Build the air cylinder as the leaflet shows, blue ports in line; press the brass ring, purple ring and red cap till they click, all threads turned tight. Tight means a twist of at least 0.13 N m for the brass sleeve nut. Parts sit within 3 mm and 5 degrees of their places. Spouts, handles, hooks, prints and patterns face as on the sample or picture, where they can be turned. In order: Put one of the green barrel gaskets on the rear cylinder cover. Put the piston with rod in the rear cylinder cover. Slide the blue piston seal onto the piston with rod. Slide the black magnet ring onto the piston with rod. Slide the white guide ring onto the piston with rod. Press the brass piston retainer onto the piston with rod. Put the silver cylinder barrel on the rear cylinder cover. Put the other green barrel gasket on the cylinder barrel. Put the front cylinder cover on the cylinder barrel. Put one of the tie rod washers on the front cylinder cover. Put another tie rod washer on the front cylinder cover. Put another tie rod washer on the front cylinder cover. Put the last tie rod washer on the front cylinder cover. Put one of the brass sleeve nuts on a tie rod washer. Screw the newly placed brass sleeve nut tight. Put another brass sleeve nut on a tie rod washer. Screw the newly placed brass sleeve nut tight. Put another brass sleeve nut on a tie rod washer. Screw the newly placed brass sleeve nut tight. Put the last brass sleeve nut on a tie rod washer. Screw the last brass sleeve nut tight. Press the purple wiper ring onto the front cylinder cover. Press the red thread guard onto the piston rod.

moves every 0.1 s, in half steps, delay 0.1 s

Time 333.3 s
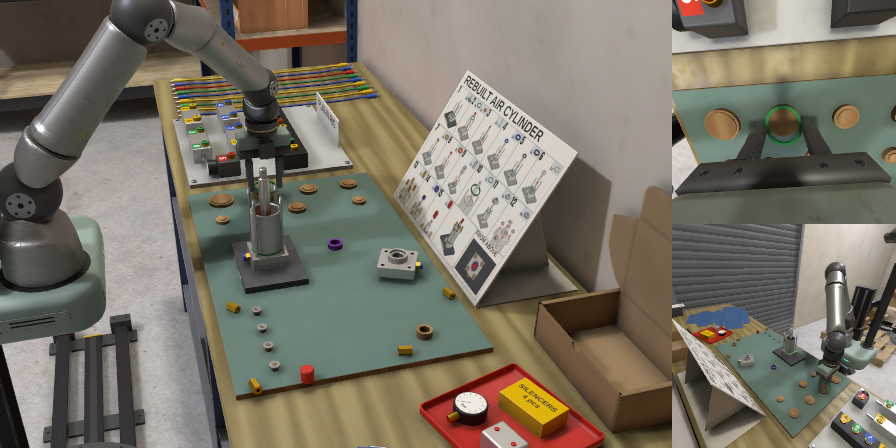C529 R459696637500600500596500528051e418585575

R501486486
R503470467
R504452445
R505440434
R508432428
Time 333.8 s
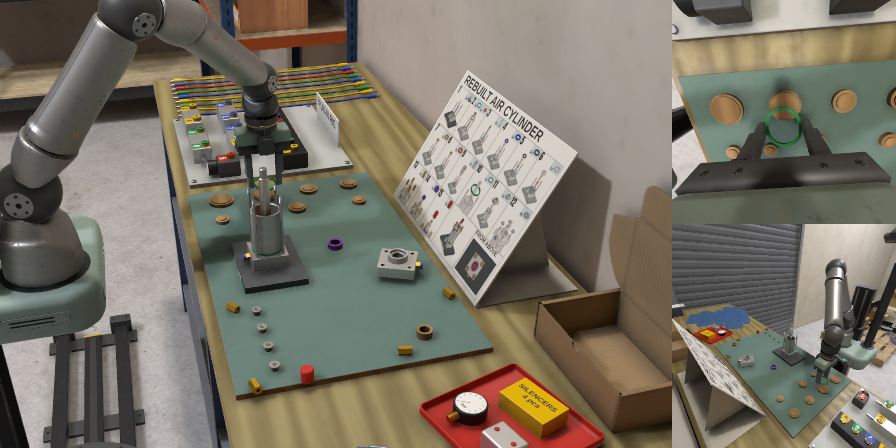C529 R459690630500600500596500528051e414581570

R507430425
R507430425
R507432425
R507432425
R507432425
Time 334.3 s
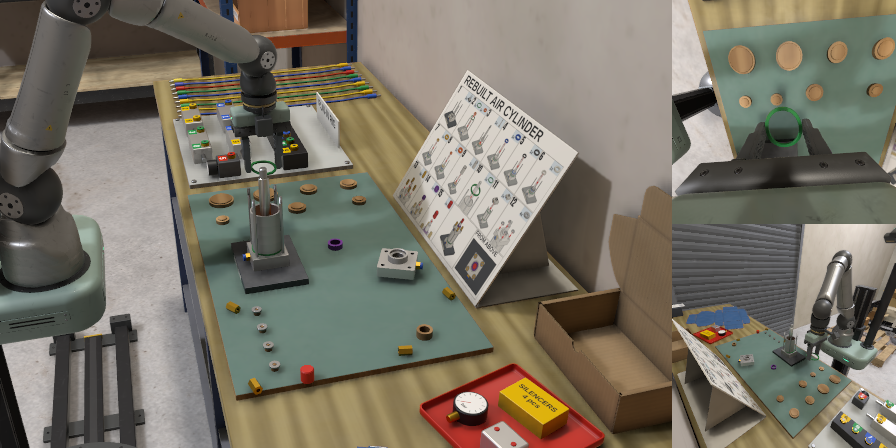C529 R461671609500600500596500528051e396572560

R507432425
R508436423
R509444416500502500500
R510454412
R509472406
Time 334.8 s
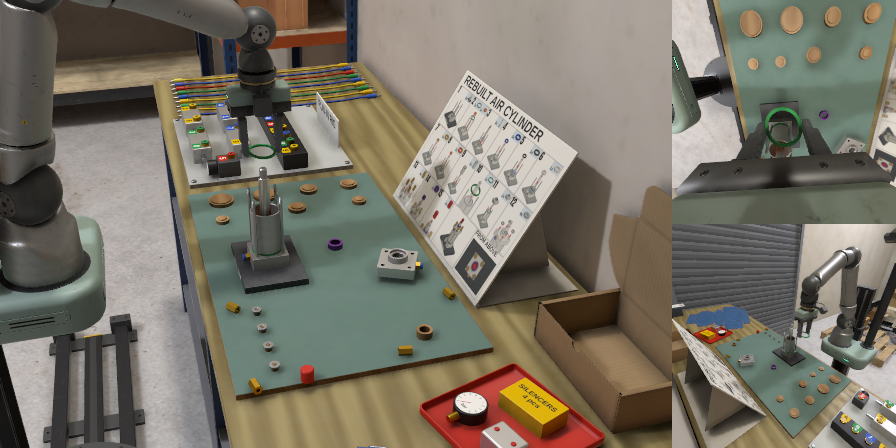C529 R463653588500600501596500528051e381567559

R509486409
R509498426
R506504449
R502504474
hold
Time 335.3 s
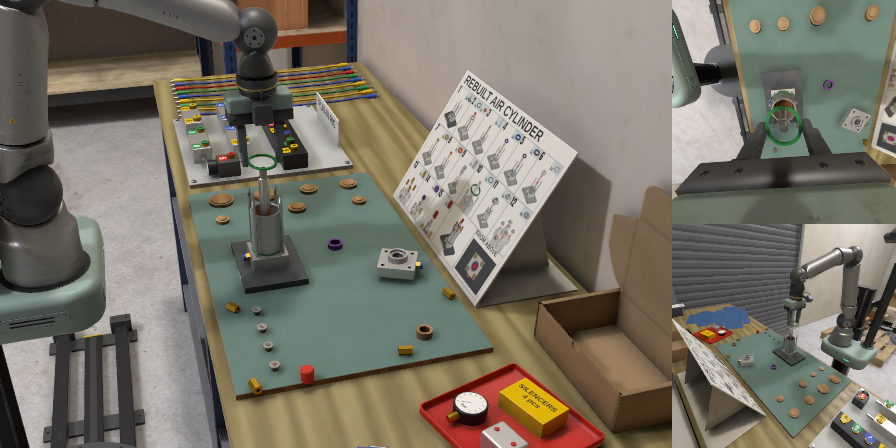C529 R465649566500600501596500527051e378567558

hold
hold
hold
hold
hold
R501502506
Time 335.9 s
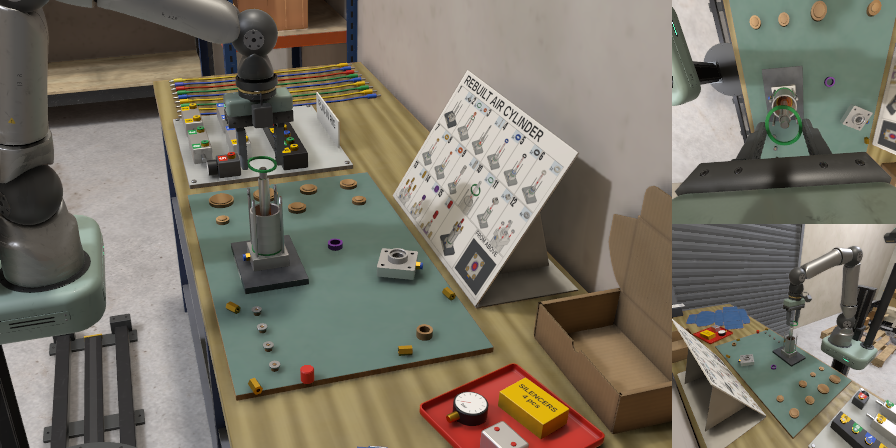C529 R465649565500600501596500527051e378567557

R503506510
R501514508500502500500
R500524503
R502540501
R502552501e519506482
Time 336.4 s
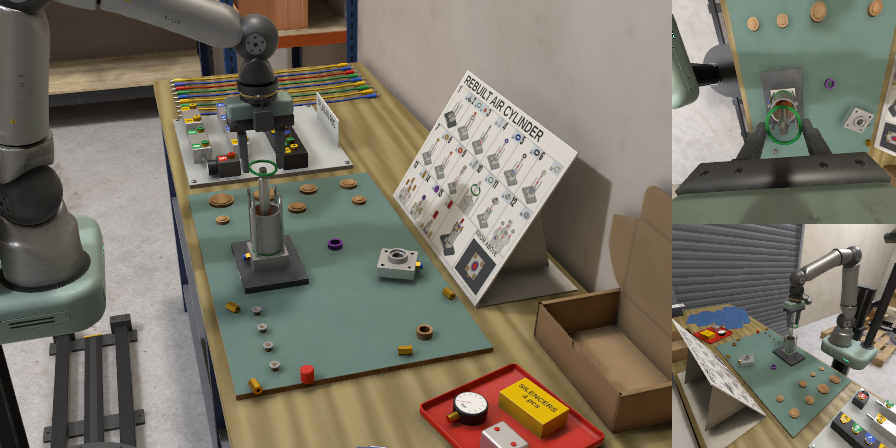C529 R465653567500600501596500526051e380567557

R500556500
R498552499
R499542502
R500534500
R501526498
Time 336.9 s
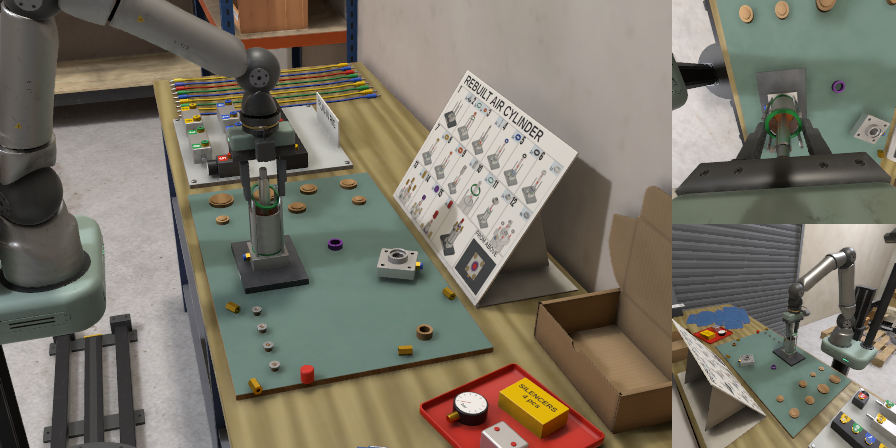C529 R466666567500600501596500527051e385569553

R500520500
R500510500
hold
hold
R500500500500500500504
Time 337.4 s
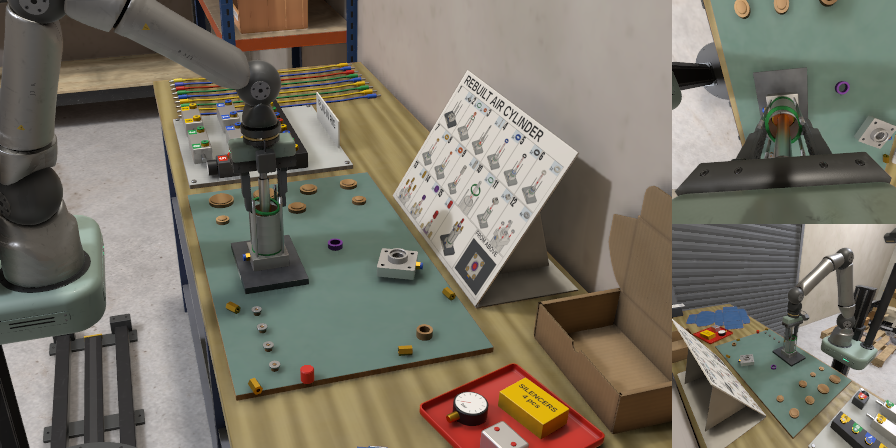C529 R466671567500600501596500526051e387569552

hold
hold
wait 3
R500500500500500500504
hold
hold
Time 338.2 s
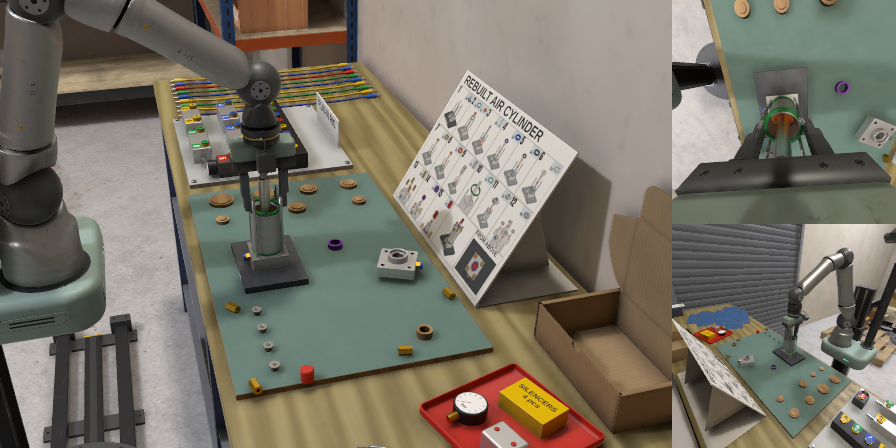C529 R466671567500600501596500526059e387569552

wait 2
R500502500
R500504500
R500504500
R500504500
R500502500
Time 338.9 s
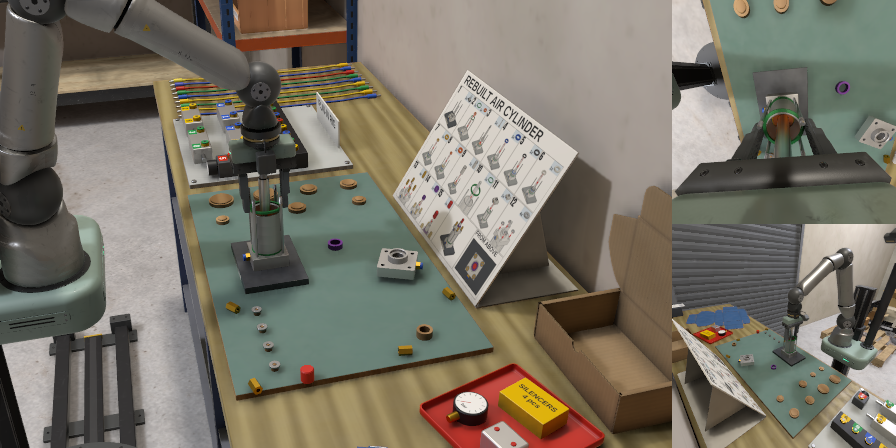C529 R466672567500600501596500526059e387569551

hold
hold
hold
hold
R500500500500500500513
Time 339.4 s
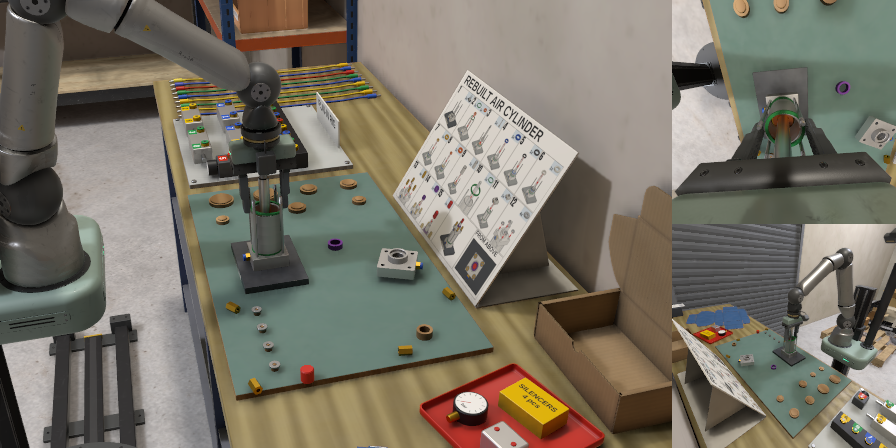C529 R466672567500600501596500526059e388570551

hold
hold
hold
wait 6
R497500500
R494500498
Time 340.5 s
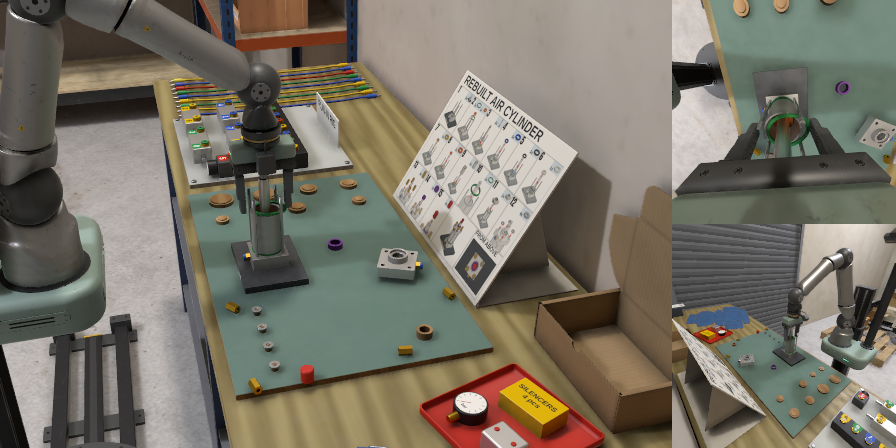C529 R466672567500600501596500526072e388570551

R492500497
R492500497
R494500498
R495500496
R497500498
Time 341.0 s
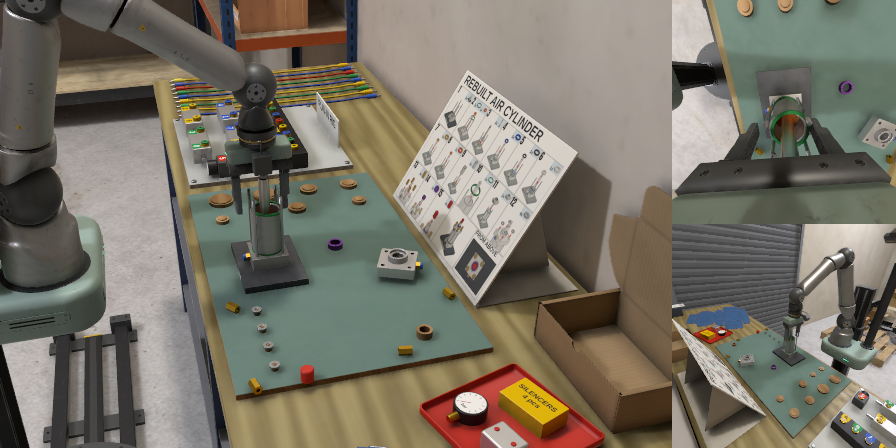C529 R464672566500600501596500526072e386569552

hold
hold
hold
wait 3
R500496500
R498492499
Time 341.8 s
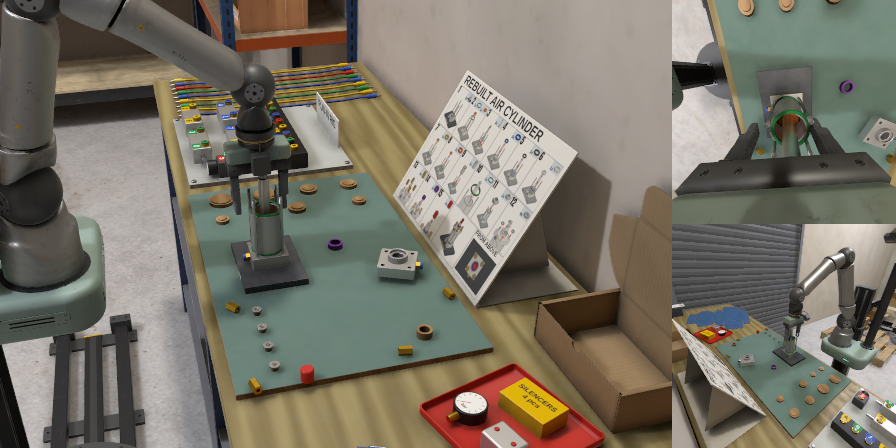C529 R464672566500600501596500526072e385569552

R498490499
R499490502
R499494502
hold
hold
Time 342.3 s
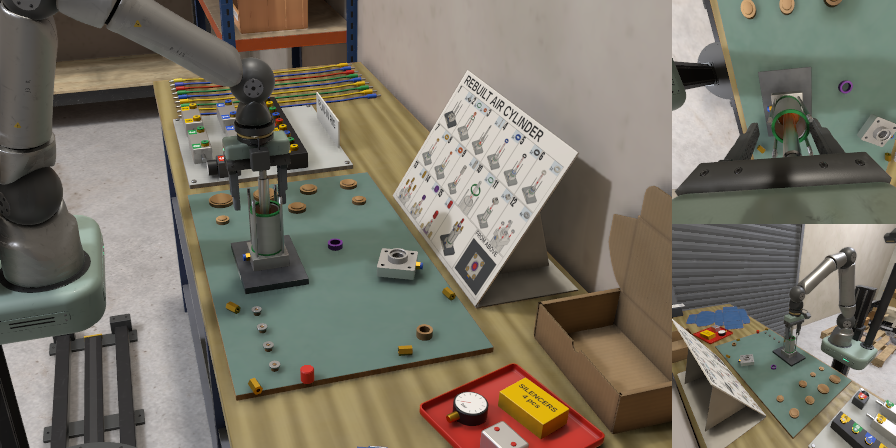C529 R463670566500600501596500526072e384568553

hold
hold
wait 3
R500484500
R500464500
R500440500
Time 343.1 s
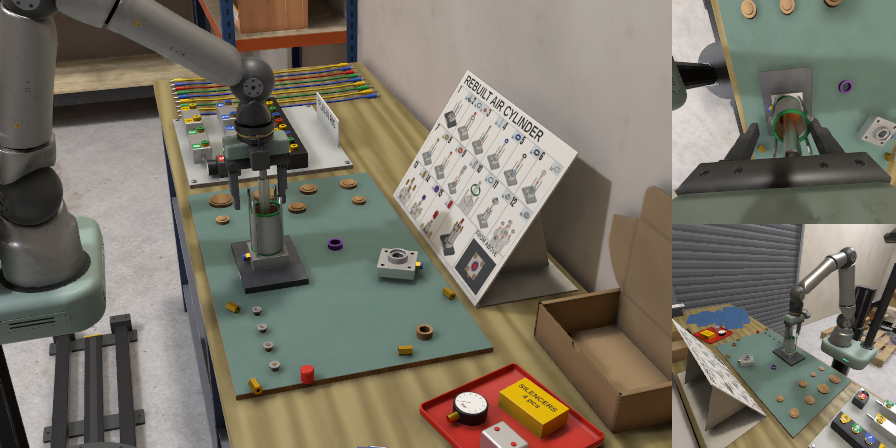C529 R463668566500600501596500526072e383568554

R500424500
R500418500
R500422500
R501440498
R500460500
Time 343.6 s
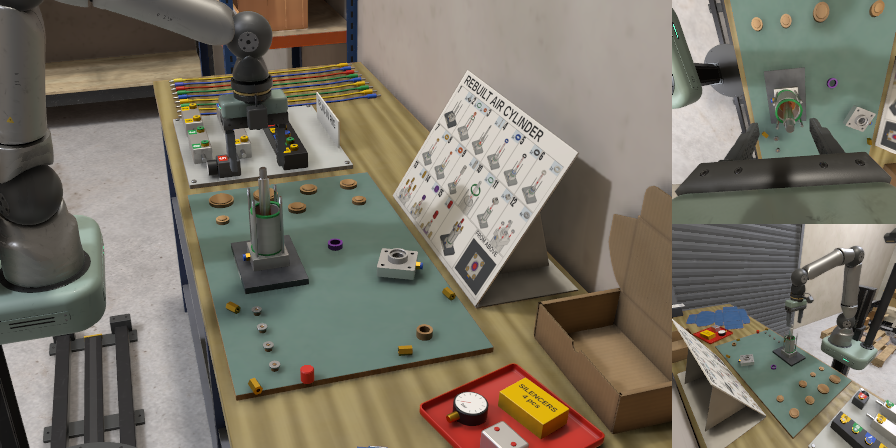C529 R463648566501600501596499526072e376566559

R500482500
hold
R500500500
hold
hold
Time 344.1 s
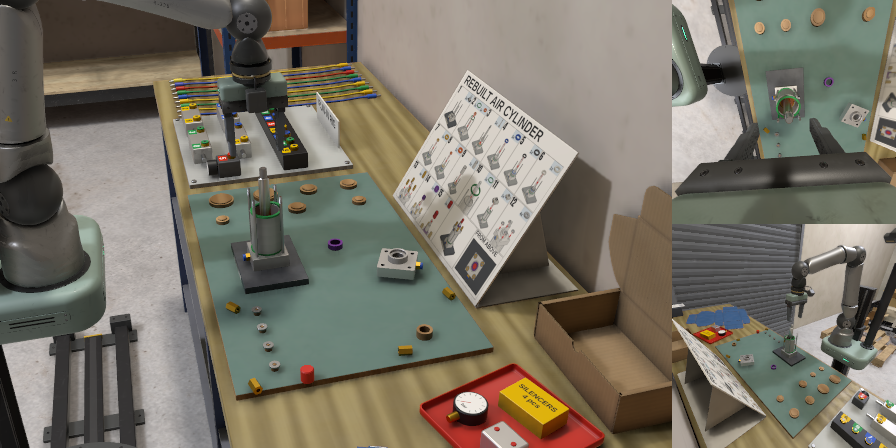C529 R463643566500600501596500526072e375566560

hold
B500494500
B500485500
B500474500
B500463500
B500454500
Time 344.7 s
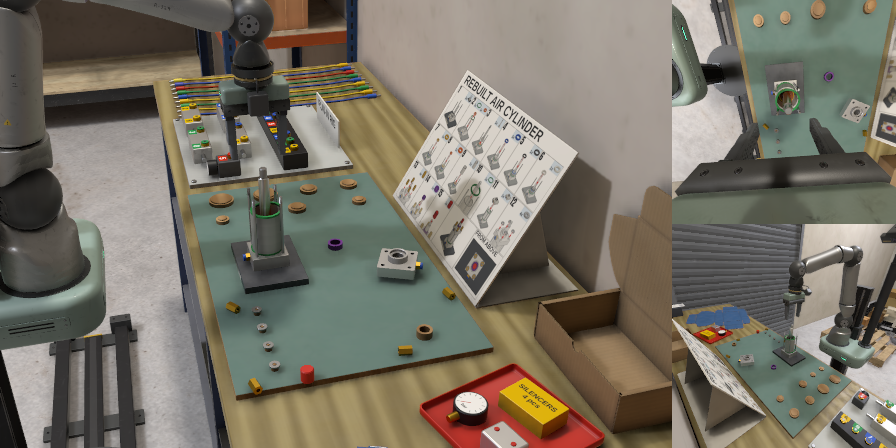C529 R465643560500600500596500526072e376566554

B500447500
B500442500
B500438499
B500435499
B500435500
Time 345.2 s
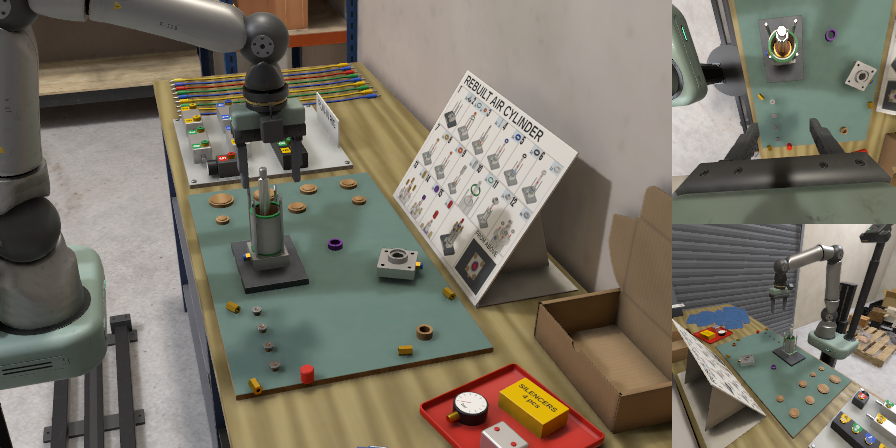C529 R473643531500600500596500526072e384566525

B500436500
B500439500
B500444500
B500451500
B500459500
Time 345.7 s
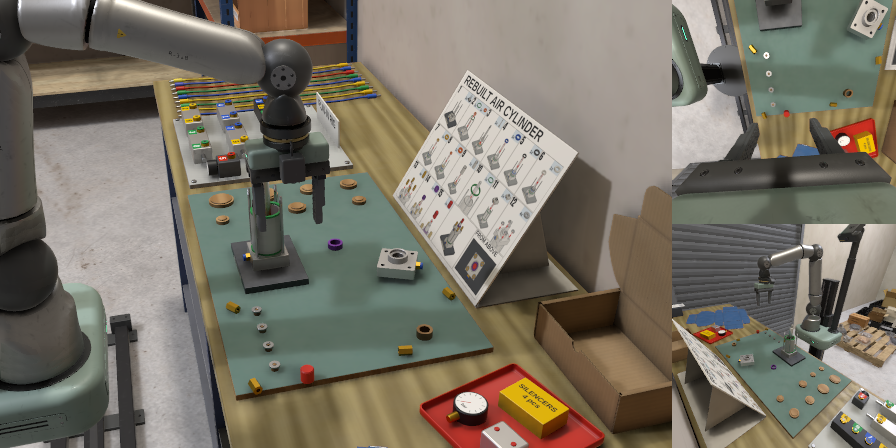C529 R482643497500600501596500526072e394566492

B500468500
B500478500
B500488500
hold
hold
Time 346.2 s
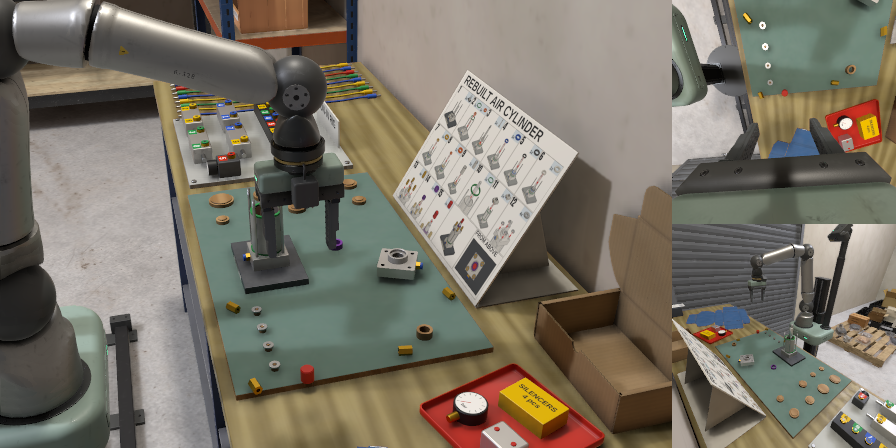C529 R486643482500600501596500526072e398566476

hold
hold
hold
R508510516500494500500
R517520533500486500500
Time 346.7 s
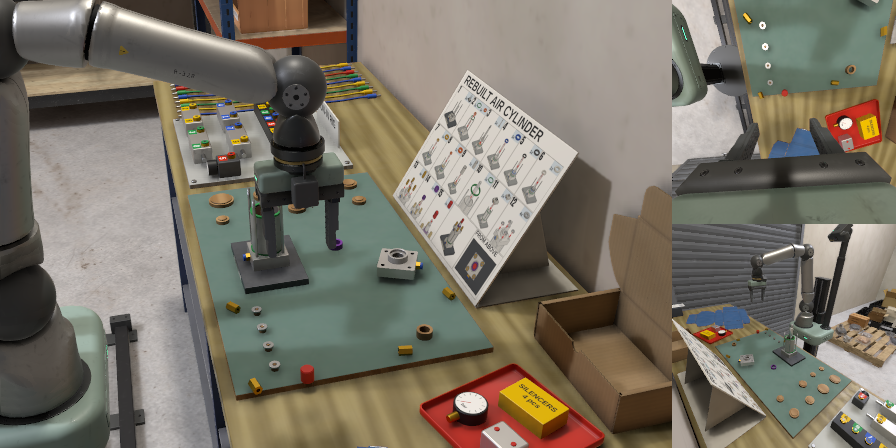C529 R486643483500600501596500527072e398566476

R527532553499478502500
R535540570500472500500
R542544577500468500500
R540546576500466500500
R540546579501466498500
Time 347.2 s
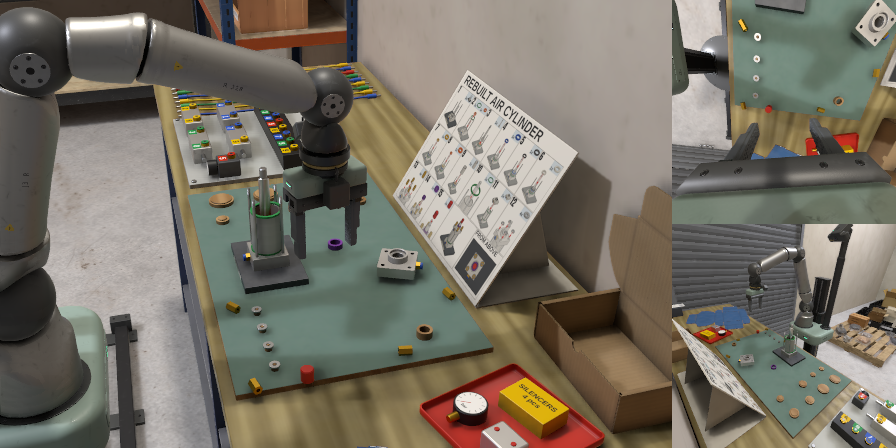C529 R495653500499600500587501550072e412569471

R540546579501468498500
R539546578500468500500
R540546579500468500511
R540546579501468498500
R539546578501468498500
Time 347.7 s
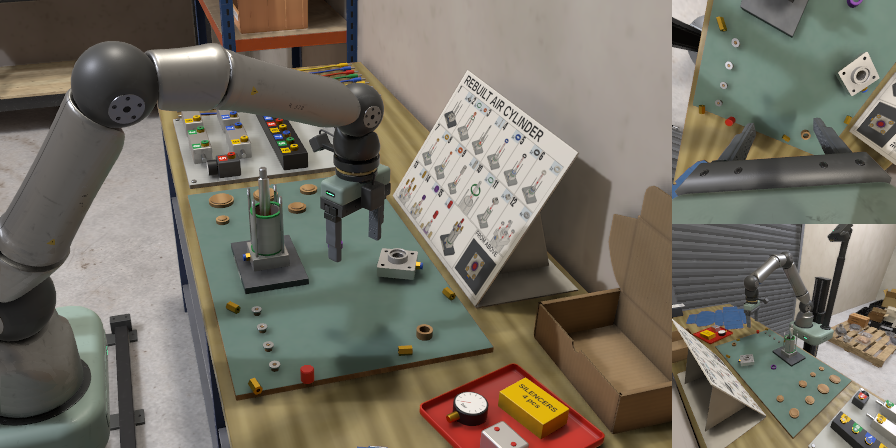C529 R507666522499600500567501574083e434580472

R539546578501468498500
R540546579501468498500
R542546577500468500500
R539546578500468500500
R539544578501468498500
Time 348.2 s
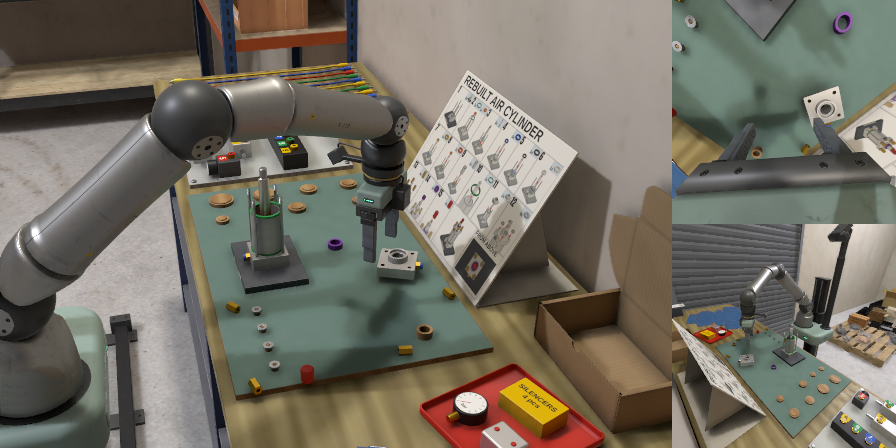C529 R518679544499600500541501591083e453595482

R537542571501470498500
R529534555501476498500
R519522537500484497500
R508508519
R502504507500498500500
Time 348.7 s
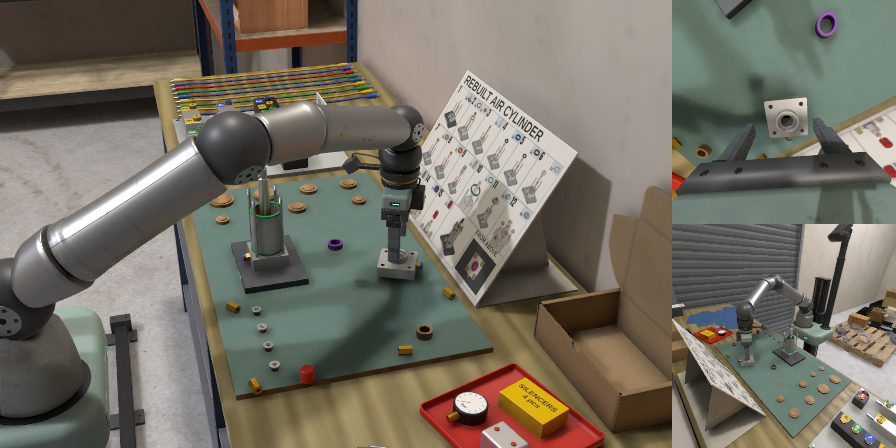C529 R526688559500600500519500598083e463610495

R501500498
hold
hold
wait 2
R497476500500502500500
R490452500500504500500
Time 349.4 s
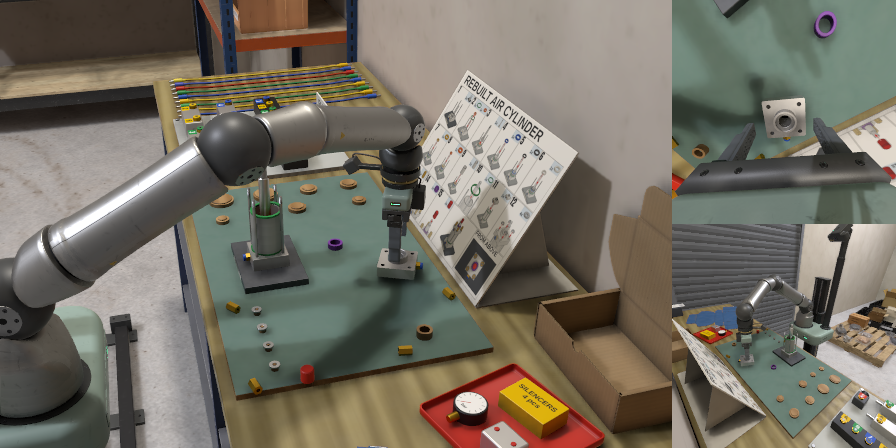C529 R526688559500600500519500598083e464611496

R465434503500516500500
R440428507500528500500
R426428508500534500500e451434482
R421432508500536500500
R418434508500538500500
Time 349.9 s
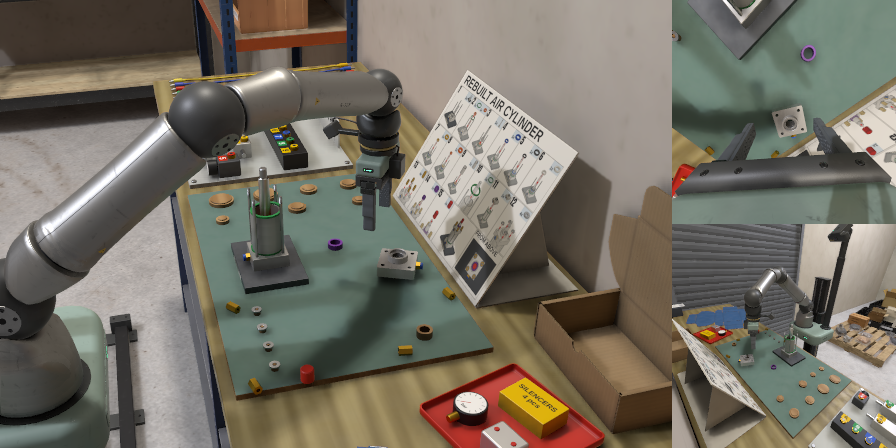C529 R514671560500600500537500593083e455598494

R416434508500538500500
R418436508499536502500
R420438506500536503460
R418444508500538503460
R418452508500538500462
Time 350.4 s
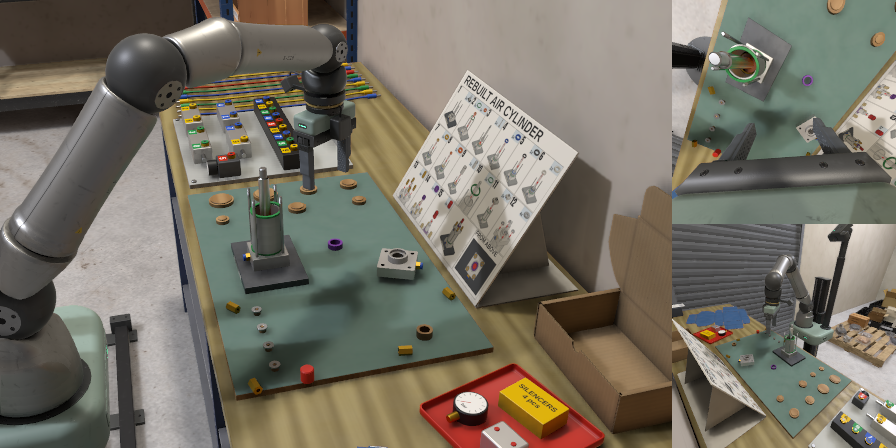C529 R491653562500600500567500574068e436581492

R420470509500536500500
R420488509499536502500
R431510508499532502500
R445528506500526500500
R469544501502514501500
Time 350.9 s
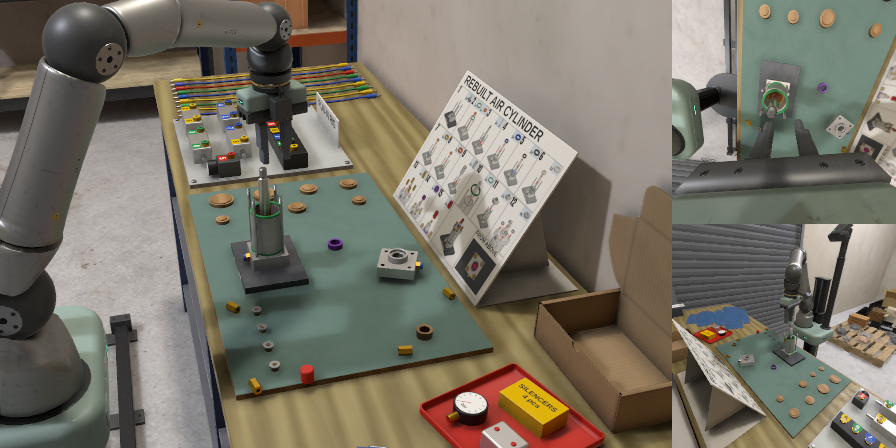C529 R470647565500600500589500546030e420572491

R490556500
R502560501
R502556501
R500544500
R500532500
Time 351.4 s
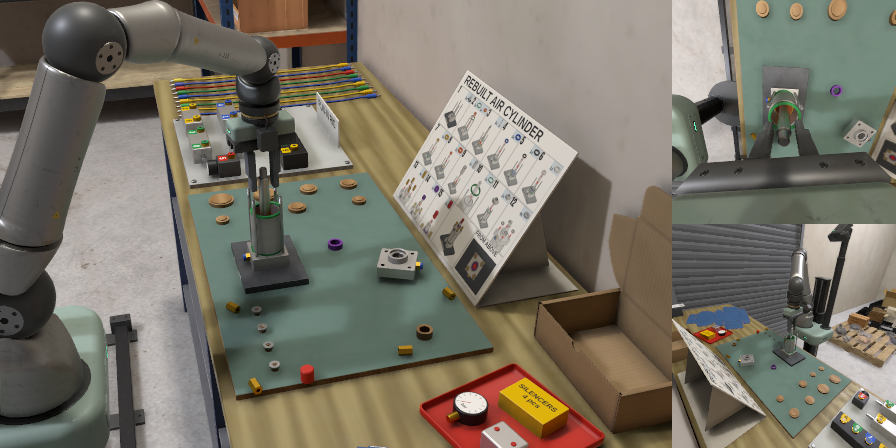C529 R466662565500600500591500541030e421573492

R500526500
R500522500
R500512500
R500504500
hold
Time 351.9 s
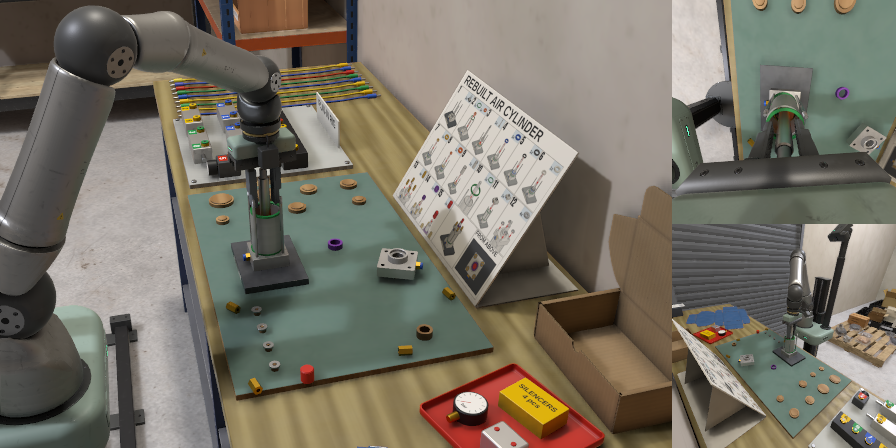C529 R466668565500600500591500541030e423574493

hold
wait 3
R501504498500508500493
R502506497500516500500
R502508497500514500500
R501508496500510500500
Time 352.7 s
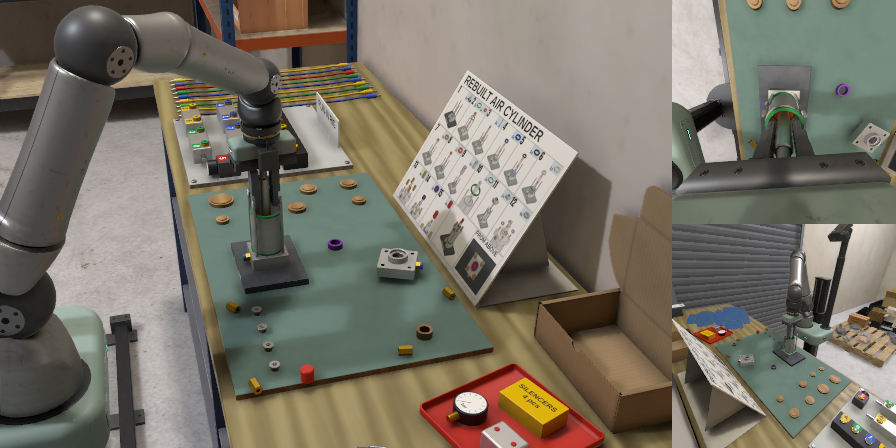C529 R466669565500600500594500535023e423574494

R500510497500506500500
R500508500
R502506501
R500502500
hold
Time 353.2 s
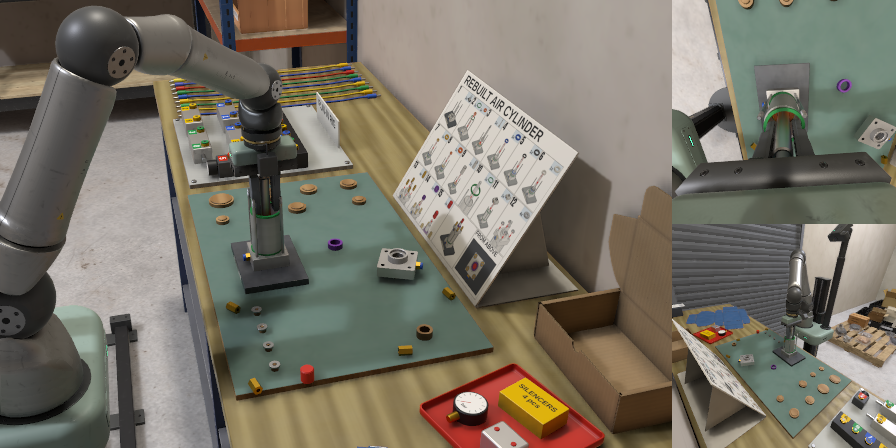C529 R466671564500600500595500531023e424575494

hold
hold
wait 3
R500500503
R499500504
hold
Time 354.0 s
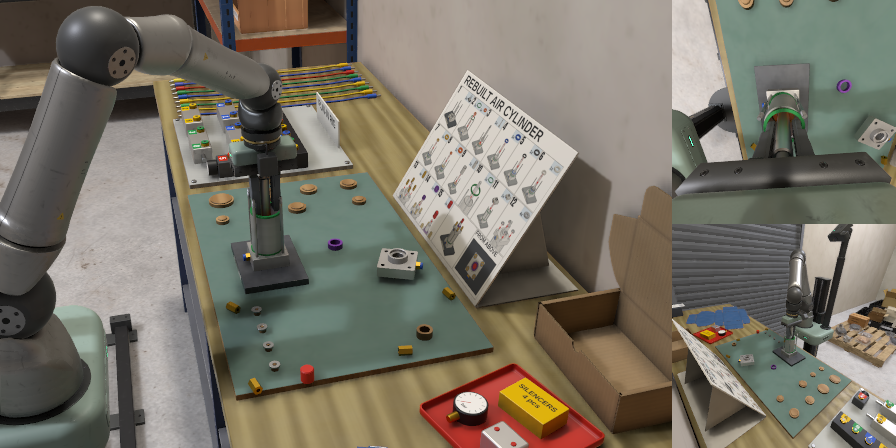C529 R466671565500600500595500531023e424575494

R499500502
hold
R499500502
R500500503
R500500503
R499500502
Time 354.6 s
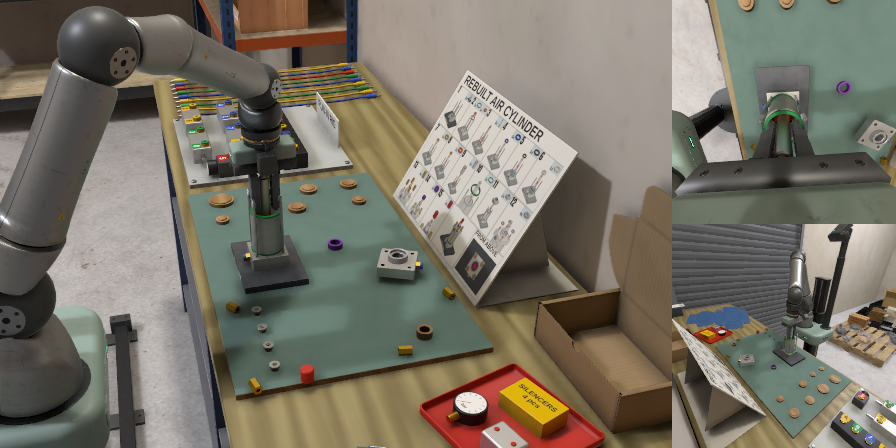C529 R466671565500600500595500531023e424575494

R499500502
hold
hold
R499500502
hold
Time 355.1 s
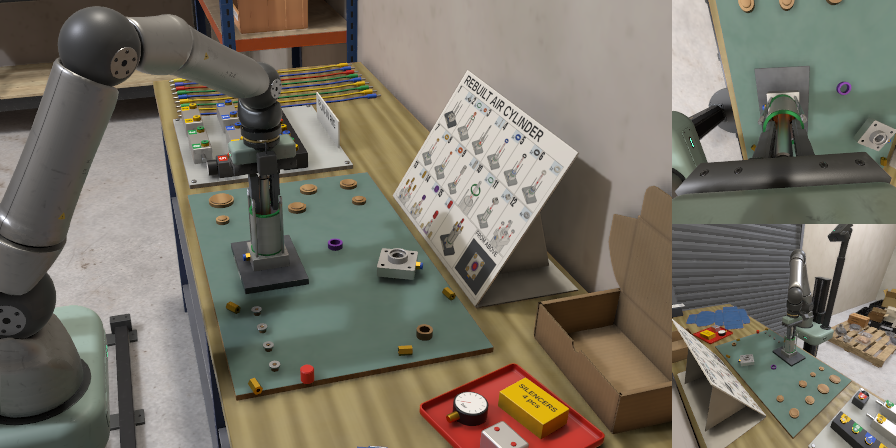C529 R466671566500600500595500531023e424575495

R500500500
R501500498500500500497
hold
hold
hold
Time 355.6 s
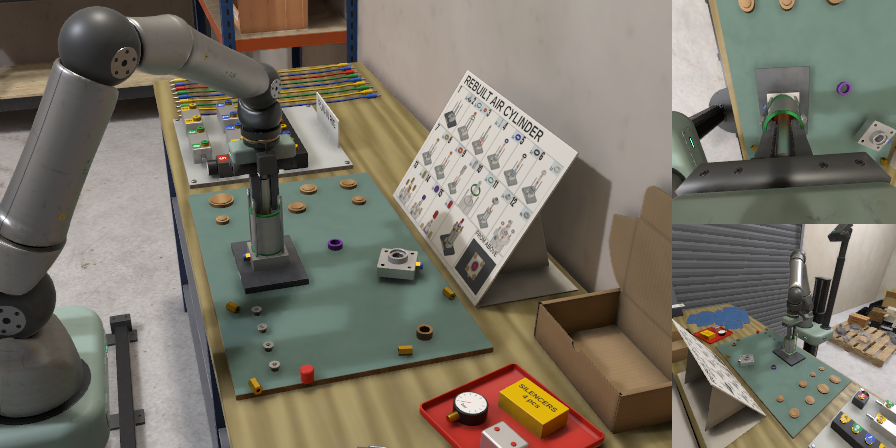C529 R466671566500600500595500531020e424575495

hold
hold
hold
R501500498
R502500497
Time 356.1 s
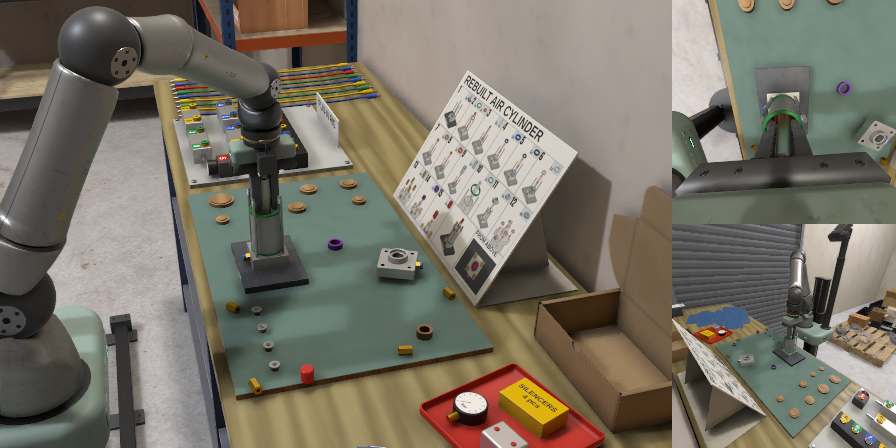C529 R466671566500600500595500531020e424575495

hold
R501500498
R501500498500500500503
hold
R500500500
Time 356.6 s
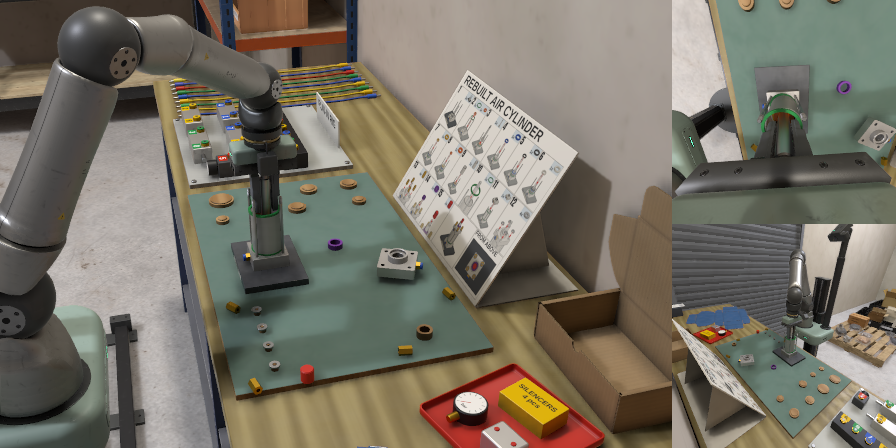C529 R466671565500600500595500531023e424575494

hold
hold
R500498500
R500496500
R500494500
R500494500
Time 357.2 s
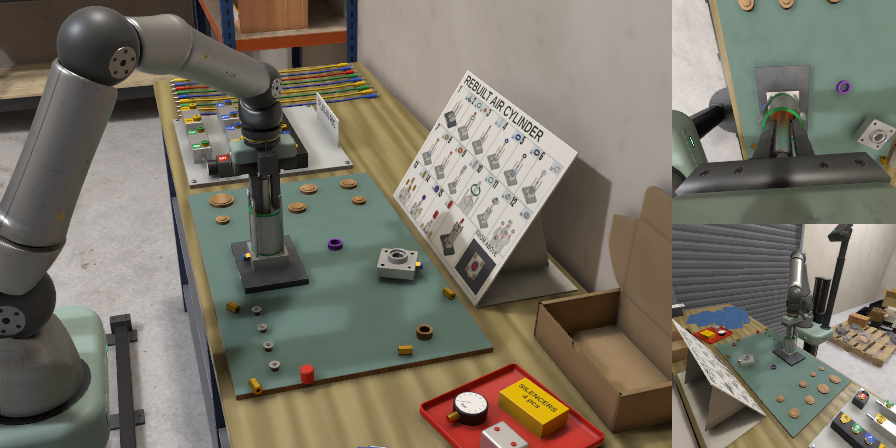C529 R466671565500600500595500531023e424575494

R500494500
R500494500
hold
R500498500
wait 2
R500500500500500500504
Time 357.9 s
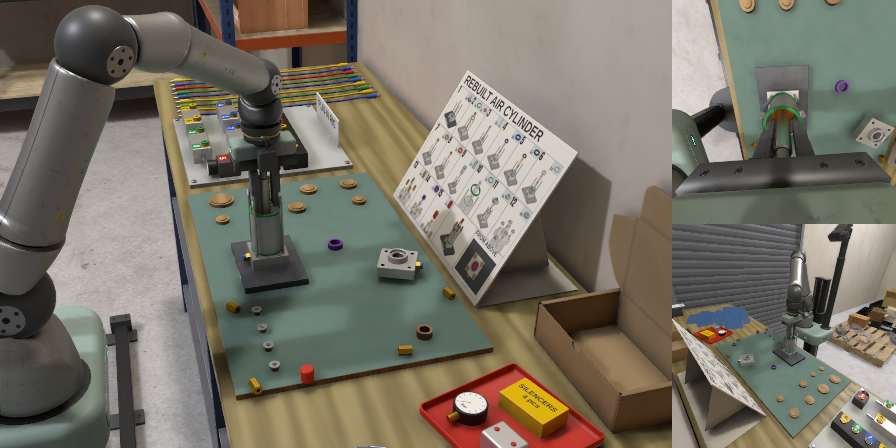C529 R466669565500600500595500531023e423574494

hold
hold
hold
R500480500
R500454500
R500428500
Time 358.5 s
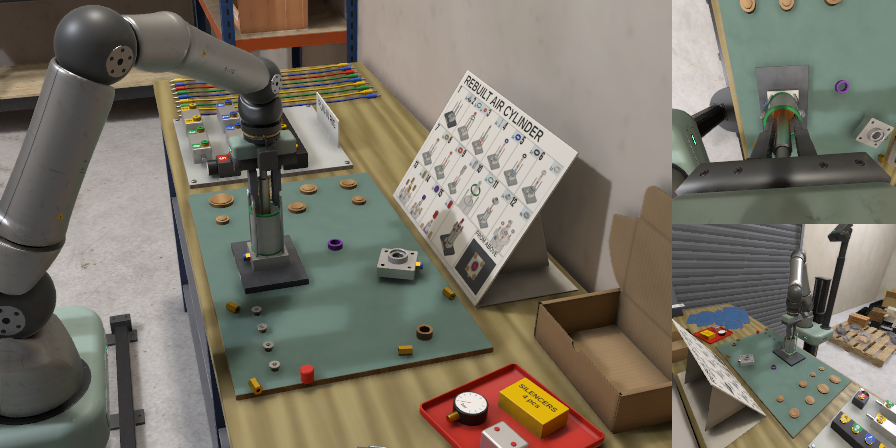C529 R466668565500600500595500531027e422574494

R503414500
R514412498500492500500
R531424496498484499500e510504493
R551448496500474500500
R565470494500468500500
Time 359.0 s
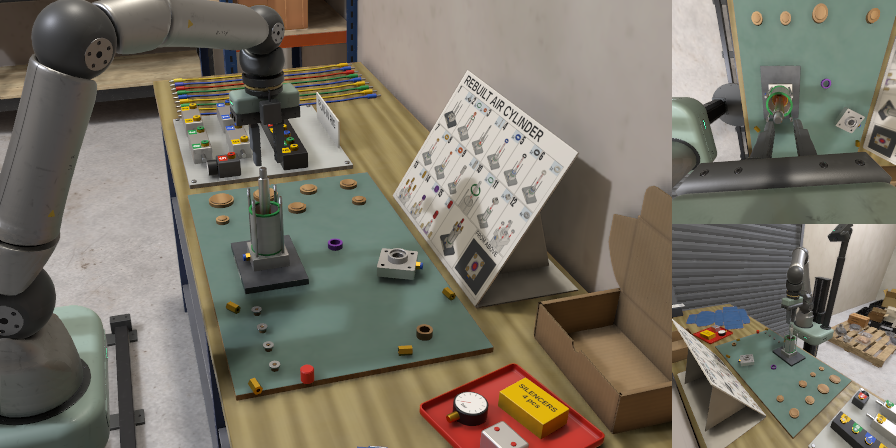C529 R469646565500600500593500536027e418572491

R570482493500466500500
R570484493500464500500
R570492493500464500500
R570504493500464500540
R569524492498466499540
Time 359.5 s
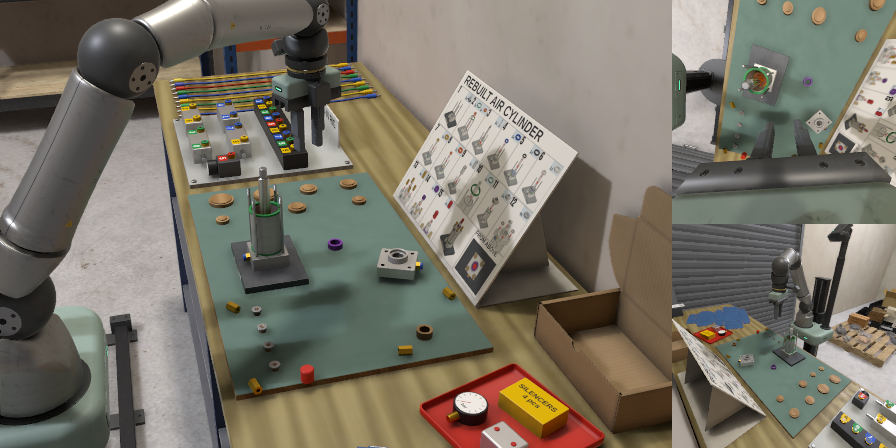C529 R488640563500600500576500565027e432579492

R568542494498466499538
R564562496500468500500
R559578495501470498500
R555584494501472498500
R552586495500474500500
